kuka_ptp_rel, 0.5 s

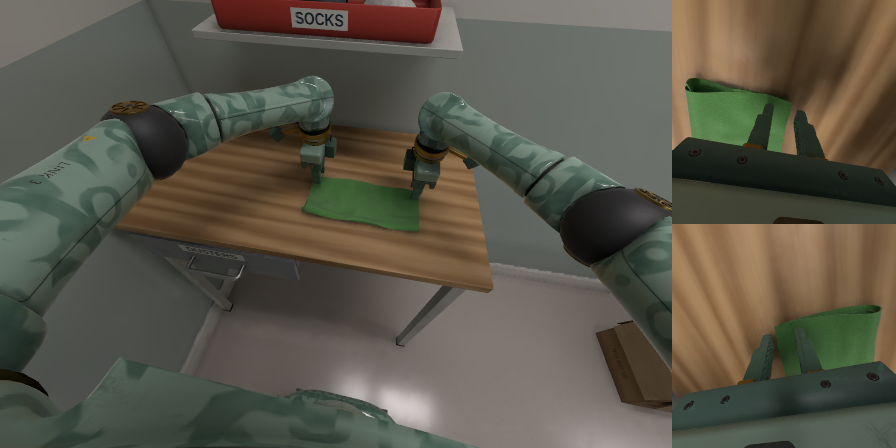R joints 82 8 -76 52 97 -101 -17, 635 -92 832, 9 -1 -100, -100 -1 -9, 29. L joints 89 17 -92 55 109 -91 -24, 641 156 832, 7 1 -100, 100 1 7, 28. Torso joints 276. Base. Head 11 54. Camera 164 15 1300, 57 12 -81, 20 -98 0

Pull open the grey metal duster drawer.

R: PTP_REL {A1 0.32, A2 10.97, A3 -2.50, A4 27.44, A5 -8.70, A6 1.35, A7 16.22}
R: GRIP(36.4)
L: PTP_REL {A1 4.84, A2 11.50, A3 -4.31, A4 27.41, A5 -13.51, A6 7.23, A7 16.47}
L: GRIP(35.7)
SET_torso({t1 0.9})
